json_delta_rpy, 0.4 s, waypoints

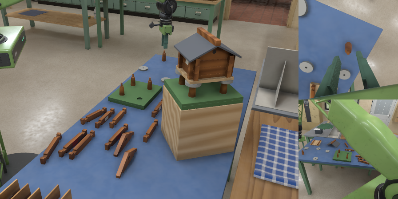R 927 277 86, -1 -1 -100, 0 100 -1, 36. Base. Camera 475 -1345 676, 19 85 -49, 98 -21 2

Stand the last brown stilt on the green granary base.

{"arm": {"position": {"x": 0.5, "y": 0.2, "z": -74.5}, "rotation": {"roll": 0.1, "pitch": -0.1, "yaw": 0.0}}, "base": {"forward": 0.0, "left": -0.1, "turn_left": 0.0}}
